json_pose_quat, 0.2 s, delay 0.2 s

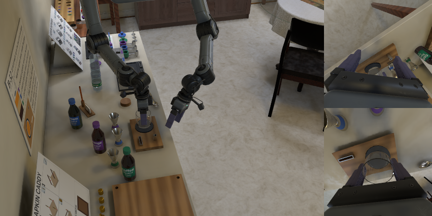R 428 -56 80, 0 0 -100, -100 10 0, 74. L 501 76 84, 14 -42 -90, 73 -57 38, 94. Base. Camera 1823 -205 1251, -77 13 -62, 19 98 -3
{"right": {"position": [0.428, -0.056, 0.080], "rotation": [0.001, 0.671, -0.741, 0.001], "gripper": 0.074}, "left": {"position": [0.501, 0.076, 0.084], "rotation": [0.227, 0.885, 0.406, -0.026], "gripper": 0.094}, "base": [0.000, 0.000, 0.000]}

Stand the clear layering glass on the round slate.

{"right": {"position": [0.429, -0.056, 0.077], "rotation": [0.001, 0.670, -0.743, 0.000], "gripper": 0.062}}
